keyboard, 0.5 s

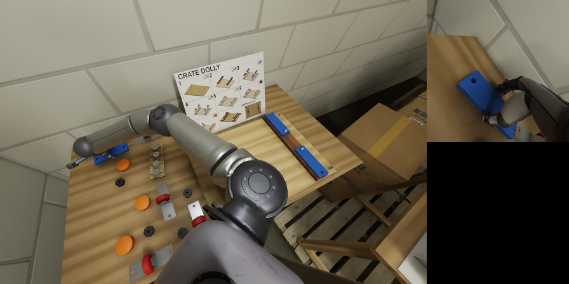R -462 573 312, 0 100 0, -52 0 86, 42, tips 13 12 104, 20 66 105, 5 67 105, -9 34 50. Base. Head -54 57. Camera 594, 0 84 54, 100 0 0

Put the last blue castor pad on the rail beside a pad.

> d53 r74 s30 q29 x15 ring 0 1 -2
